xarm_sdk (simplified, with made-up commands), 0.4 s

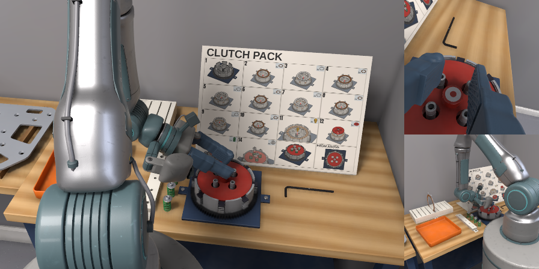R 413 -31 101, 25 -84 -49, -96 -28 0, 31. Camera -203 -259 754, 70 33 -64, 43 -90 0
arm.set_servo_cartesian([413.4, -30.8, 101.1, -179.7, -60.9, -74.0])
arm.set_gripper_position(292)

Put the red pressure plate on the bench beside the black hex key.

arm.set_servo_cartesian([412.9, -31.9, 98.0, -180.8, -61.7, -72.2])
